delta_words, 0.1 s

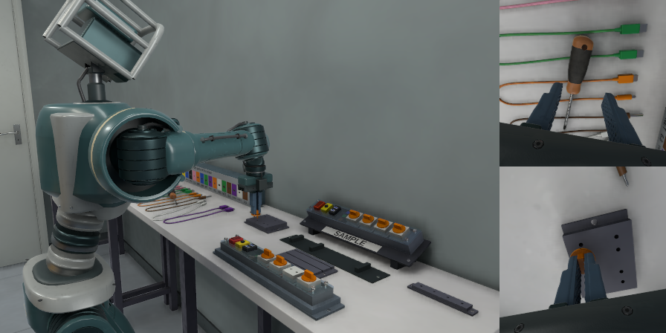R 16 385 1258, 0 100 0, 83 0 56, 7. L -330 337 1633, 1 100 0, 95 -1 31, 50. Base. Camera 1288, 0 18 98, 100 1 0

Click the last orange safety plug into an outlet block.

R right 3 up 41 near 18 tipaway 0 close 7 L left 1 down 22 ccw 1 B500500500
